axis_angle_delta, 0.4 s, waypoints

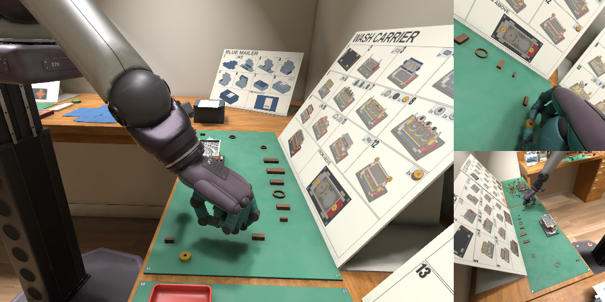R 616 -224 905, 0 0 -100, 100 8 0, 4, tips 18 33 106, 18 60 107, 7 45 64, -10 42 57, -22 41 52. Base. Camera 690 -547 1186, -21 89 -39, 97 24 3

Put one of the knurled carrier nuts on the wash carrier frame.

position: -6.0 14.9 5.5; rotation: -0.39 0.19 0.90 1.0; gripper: 0.0; thumb: 0.0 0.2 -0.1; index: 0.0 -0.3 -0.1; middle: 0.0 0.0 0.0; ring: 0.0 0.0 0.0; little: 0.0 0.0 0.0
base: 0.0 0.0 0.0
